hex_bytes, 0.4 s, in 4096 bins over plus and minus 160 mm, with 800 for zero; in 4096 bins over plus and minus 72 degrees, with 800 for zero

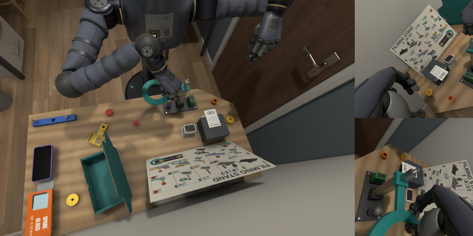R 33 591 333, -14 98 -16, 95 8 -31, 11, tips 14 30 125, 23 55 125, 7 58 125, -10 43 56, -22 41 51. L 338 452 465, 0 100 0, 11 0 99, 37, tips 15 -21 124, 24 -72 126, 6 -73 126, -10 -40 66, -21 -39 59. Base. Camera 784, 11 92 36, 99 -12 0

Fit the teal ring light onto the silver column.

7F88087FB7FA8047FECA57E472982C80E88681B80D88781E8008008008008008008008008008008008009D9800800800800800800800800800800800800800800800800800800
